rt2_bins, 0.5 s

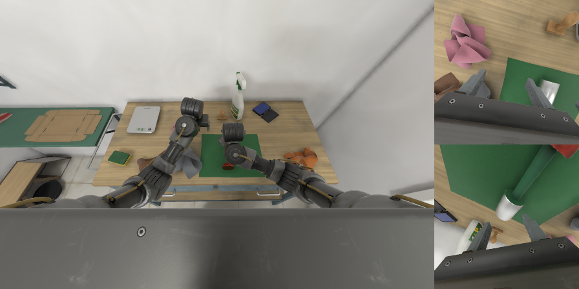R 530 -58 954, 46 1 -89, -58 76 -29, 68. L 580 95 968, 26 1 -97, 1 -100 0, 86. Base. Head 0 59. Camera 118 -1 1575, 52 0 -86, 0 -100 0

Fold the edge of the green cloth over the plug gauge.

0 115 131 131 96 135 193 105 129 126 124 127 128 128 63 128 128 128 128 128
